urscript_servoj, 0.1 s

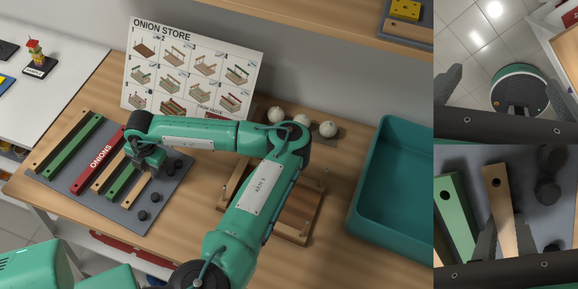R joints 84 56 -94 110 -97 83 106, 540 -281 24, -1 0 -100, -78 -62 0, 23. L joints 101 42 -90 88 98 -97 47, 646 251 211, 0 0 -100, 0 -100 0, 110. Torso joints 614. Base. Camera -114 -180 1060, 52 -25 -81, -40 -91 2
servoj([1.4588, 0.9719, -1.6410, 1.9213, -1.6846, 1.4414, 1.8555]) # right
rq_move(202) # right
servoj([1.7559, 0.7367, -1.5673, 1.5397, 1.7028, -1.7013, 0.8120]) # left
rq_move(0) # left
set_torso([0.614])
set_base([0.000, 0.000, 0.0000])

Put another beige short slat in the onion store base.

servoj([1.4695, 0.9746, -1.6332, 1.9257, -1.6733, 1.4553, 1.8555]) # right
rq_move(255) # right
set_base([0.000, 0.000, 0.0003])
